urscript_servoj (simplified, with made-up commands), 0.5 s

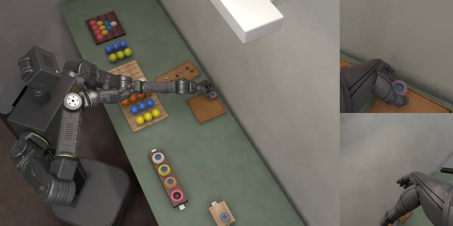R joints 118 29 -68 129 -116 63 -26, 346 113 585, 2 96 -28, 100 -3 -4, 81, tips 13 -10 103, 18 89 104, 3 90 105, -11 90 102, -24 88 86. L joints 19 26 9 69 -12 -47 102, 599 544 42, 71 0 -71, 0 -100 1, 38, tips 12 -4 105, 13 -74 106, 5 -36 62, -9 -34 55, -18 -33 50. Torso joints 818. Base. Camera 844 -605 1729, -21 48 -85, 94 34 -3
right: servoj([2.0666, 0.4995, -1.1861, 2.2498, -2.0302, 1.0920, -0.4606])
right: rq_move(0)
right: set_thumb([0.013, -0.010, 0.103])
right: set_index([0.018, 0.089, 0.104])
right: set_middle([0.003, 0.090, 0.105])
right: set_ring([-0.011, 0.090, 0.102])
right: set_little([-0.024, 0.088, 0.086])
left: servoj([0.3361, 0.4619, 0.1575, 1.2009, -0.2179, -0.8224, 1.7782])
left: rq_move(133)
left: set_thumb([0.012, -0.004, 0.105])
left: set_index([0.013, -0.074, 0.106])
left: set_middle([0.005, -0.036, 0.062])
left: set_ring([-0.009, -0.034, 0.055])
left: set_little([-0.018, -0.033, 0.050])
set_torso([0.818])
set_base([0.000, 0.000, 0.0000])

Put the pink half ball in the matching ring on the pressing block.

left: servoj([0.3506, 0.4477, 0.1543, 1.1340, -0.2503, -0.7682, 1.8015])
left: rq_move(132)
left: set_thumb([0.012, -0.004, 0.104])
left: set_index([0.012, -0.074, 0.106])
left: set_little([-0.017, -0.033, 0.050])
